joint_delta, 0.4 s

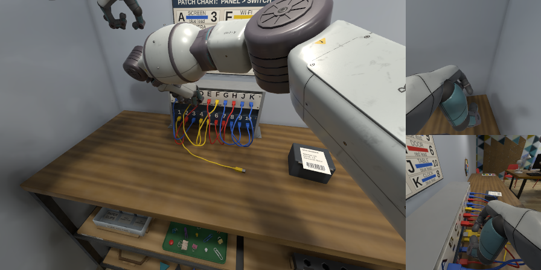R joints 144 -1 -118 57 -94 110 -4, 925 -16 172, 47 -23 -85, -45 -89 0, 2, tips 25 40 134, 28 70 136, 9 55 79. L joints 152 25 -95 69 -118 98 -53, 979 191 442, 55 -11 -83, -18 -98 1, 14, tips 24 -34 133, 26 -82 135, 9 -54 92. Torso joints 289. Base. Head -5 34. Camera 264 -8 457, 83 -7 -56, -9 -100 0

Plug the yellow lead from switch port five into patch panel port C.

R489495509472482508475498t500505498i501494497m500500500 L500500500499500500500501t500500500i499500500m500500500 B500500500 E500500
